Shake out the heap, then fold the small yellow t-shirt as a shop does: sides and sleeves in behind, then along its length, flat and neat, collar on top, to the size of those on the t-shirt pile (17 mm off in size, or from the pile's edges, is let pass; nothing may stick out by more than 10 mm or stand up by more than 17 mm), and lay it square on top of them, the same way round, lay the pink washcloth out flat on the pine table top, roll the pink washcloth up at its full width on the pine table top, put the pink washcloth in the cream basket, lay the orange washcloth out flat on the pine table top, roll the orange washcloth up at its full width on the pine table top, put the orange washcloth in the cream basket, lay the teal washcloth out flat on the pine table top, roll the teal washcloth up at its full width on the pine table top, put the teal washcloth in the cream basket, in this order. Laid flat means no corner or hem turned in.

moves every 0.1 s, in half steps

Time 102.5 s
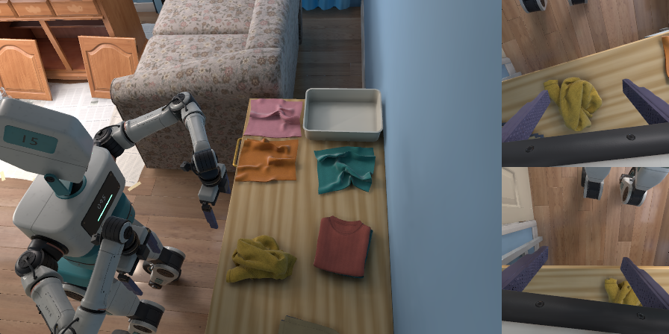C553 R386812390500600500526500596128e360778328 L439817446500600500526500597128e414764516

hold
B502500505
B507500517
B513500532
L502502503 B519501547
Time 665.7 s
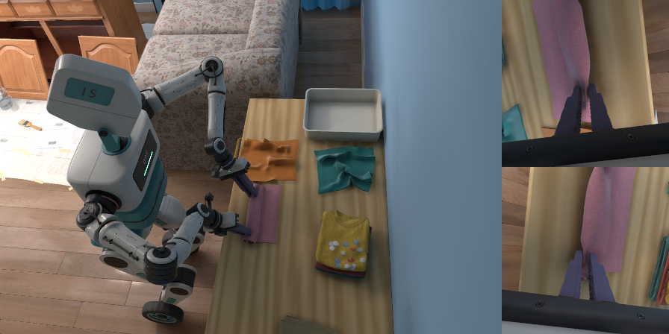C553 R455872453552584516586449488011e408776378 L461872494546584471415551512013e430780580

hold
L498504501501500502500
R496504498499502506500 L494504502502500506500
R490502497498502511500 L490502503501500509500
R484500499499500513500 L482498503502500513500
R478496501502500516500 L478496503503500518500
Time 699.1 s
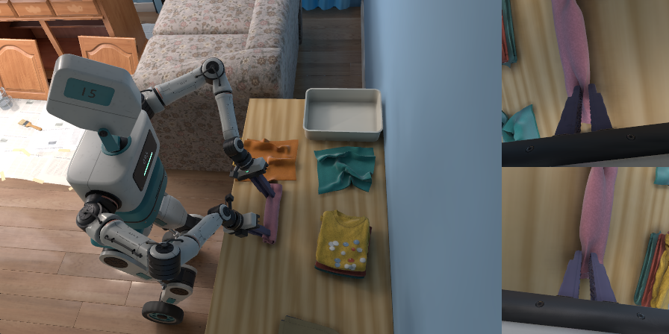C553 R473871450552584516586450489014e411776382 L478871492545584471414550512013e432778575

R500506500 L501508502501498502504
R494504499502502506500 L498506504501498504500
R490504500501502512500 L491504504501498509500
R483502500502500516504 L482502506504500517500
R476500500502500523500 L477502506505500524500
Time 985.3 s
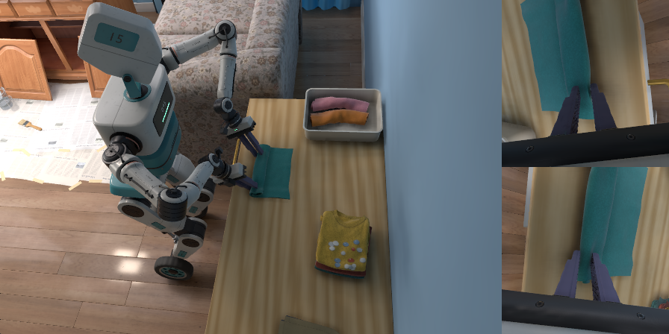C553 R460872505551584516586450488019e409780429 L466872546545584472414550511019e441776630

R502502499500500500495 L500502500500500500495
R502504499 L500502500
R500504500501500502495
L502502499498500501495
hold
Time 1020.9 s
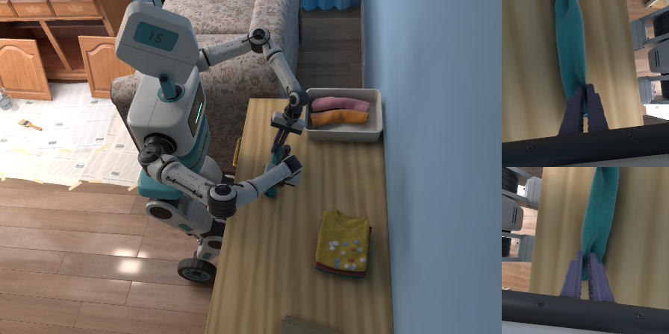C553 R477866502463587533590543488010e447782432 L483866544456587477410458512007e475781621

R519500499504500519500 L518500497502500520500
R523500498 L523502498
R525502497497500500500 L525504497502500499500
R525504497495498493500 L525504497503502493500
R524504495495498489500 L523504498503502488500
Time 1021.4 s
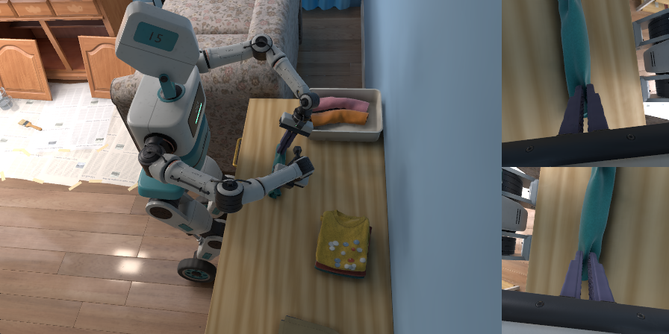C553 R482866501459585533588547489010e451785438 L488866543452585478412453512007e477785614

R521504495496500488500 L520504498502500486500
R515504497496500488500 L514504500502500489500e499482498
hold
L503502500
R502500499
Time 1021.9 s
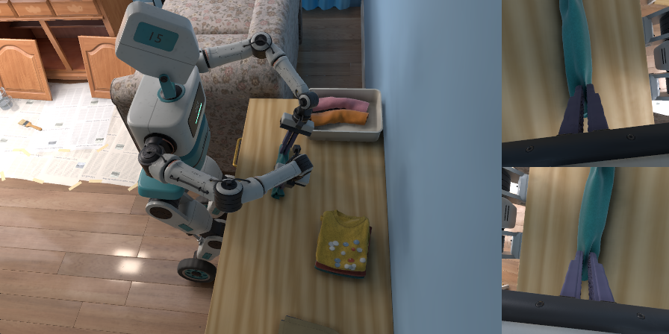C553 R486867501465589531591540488010e451784438 L491867543458588479409460512007e477782613

hold
L502500499
R504498499 L504498499500502497500
R509496499499498498500 L506496498499502496500
R513498498499498496500e501488504 L510498497499500496500
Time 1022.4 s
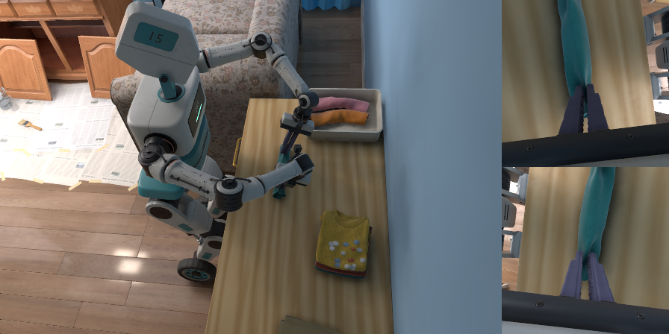C553 R487866501466589530591539488010e452784439 L492866542460589480409461512007e477782613

R516502498498500494500 L516502498501500494500
R518504497497500492500 L520504498501502492500
R519506496496498491500 L520504498501502492500
R520508498496498488500 L520506498501500487500
R519508499495500486500 L519510499501500484500
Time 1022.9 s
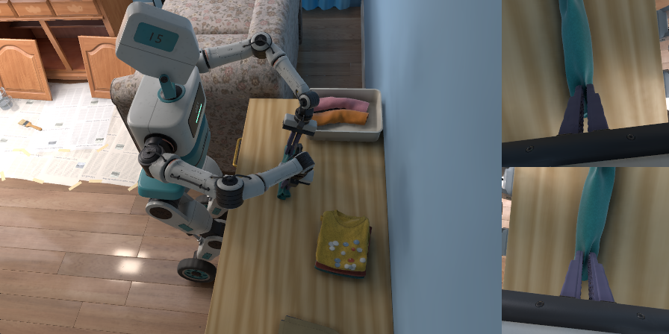C553 R492868500473592527594531488010e452782440 L497867542467592480406469513007e477781612

R515508497495500486500 L514508500501500484500
R512506496496500488500 L512508499501500487500
hold
R502504499500500497504
hold
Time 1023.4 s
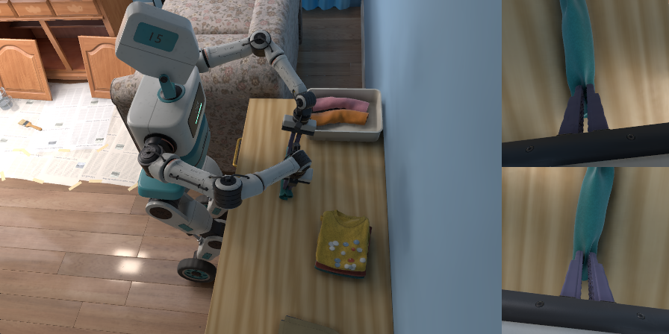C553 R494868500479594526596525487010e451781439 L499868541474594481404476513007e477779613

hold
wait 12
R504504499500500503515 L506504501501500502515
R508504497501500504500 L508504501501500504500
R508504497501500504500 L508504501499500506500
R506504498502500506500 L506504501499498506500
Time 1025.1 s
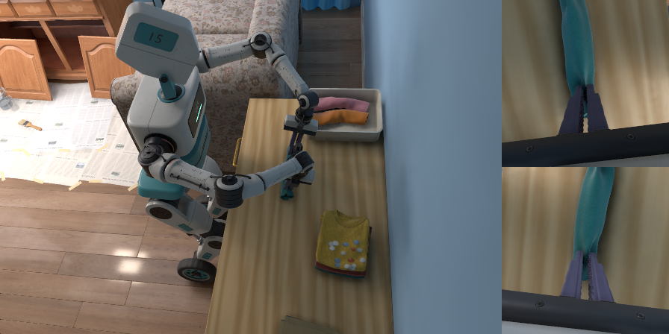C553 R495868500477594526595527487012e452782440 L500868541471594480405473513009e477781612

hold
L502502499500500503500
hold
hold
hold
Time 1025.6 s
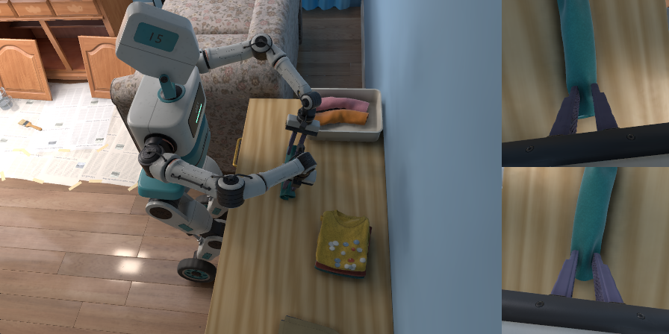C553 R495868500475593527595529487025e453783441 L501868541469593480405471513022e477782611

hold
R504494499500500497500 L502494499500500497500
R506488498499500496500 L506486498501500494500
R506478498500500493500 L508478497500500493500
R509472499500500490500 L506472498499500491500
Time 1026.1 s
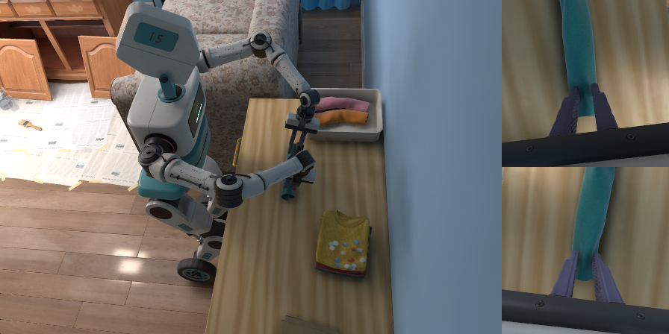C553 R496865499479594527596525487025e452781440 L502865541473594480404475513022e477780612

R507466500499500488500 L506466498499500488500
R504464499497500485500 L504464499500500486500
R500464497496500481500 L501466502499500481500
R494466499495500479500 L495466503500502476500
R490470500494500477500 L491468504500502476500e481450526
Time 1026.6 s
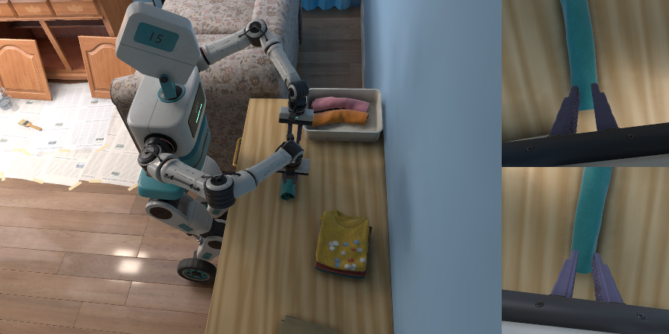C553 R497856499494597524599510487025e447773434 L502856541488597479401491513022e474770618

R486474498495500479500 L487474507500500480500
R488480497497500485500 L489480505500500486500
R492486499497500490500 L491486504500500490500
R496492501 L497492502501500494500
hold
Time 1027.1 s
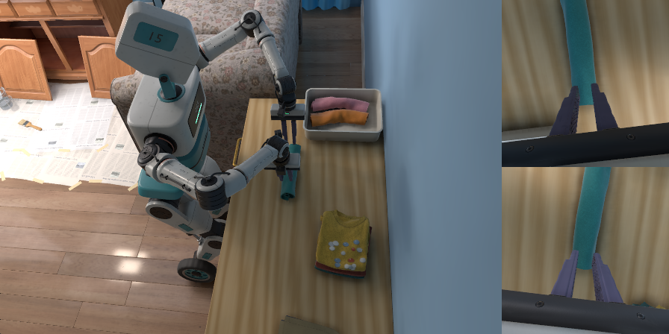C553 R494851499507598520599496487025e442767430 L500851542501598479401504513022e471762622

hold
hold
hold
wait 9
R498494487500500500540 L499500498502500499540
R494486475498500501540 L499500496502500496540
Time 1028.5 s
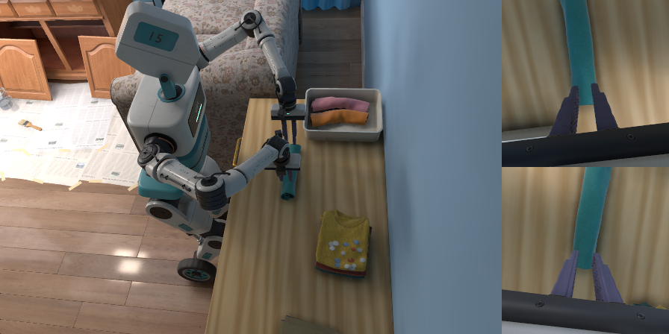C553 R494851497506598520599496487025e441767429 L500851542501598480401504513022e471762621

R489478464497500500540 L499500491505500494540
R486472456497500500540e467484474 L497502490507498493540
R480468448498500501530 L497504485507498493540
R475466444498500501500 L496504481507500493530
R470468445496500501500 L495502476509500491500
